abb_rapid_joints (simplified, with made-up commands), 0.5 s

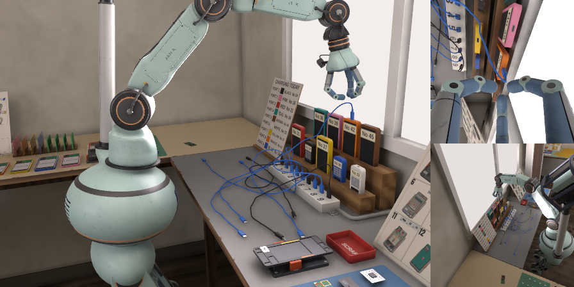R joints 19 29 68 -1 64 5, 593 -212 290, 19 -11 -98, 90 -38 22, 18, tips 0 -17 133, 15 8 133, -14 8 132. Torso joints 298. Base. Camera -208 -1157 515, 34 89 -29, 93 -37 -4
MoveAbsJ [19.0,29.4,67.9,-0.6,64.3,4.9], v10, fine, tool0;
g_MoveTo 17.7;
Set_thumb [0.0,-17.0,133.0];
Set_index [14.8,8.4,132.6];
Set_middle [-14.3,8.1,132.5];
Set_torso [297.6];
Set_base [0.0,0.0,0.0];

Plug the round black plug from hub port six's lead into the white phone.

MoveAbsJ [20.8,13.3,90.0,-3.2,60.2,9.9], v300, fine, tool0;
g_MoveTo 17.5;
Set_thumb [0.0,-16.2,132.3];
Set_index [15.5,8.8,132.3];
Set_middle [-14.2,8.0,132.5];
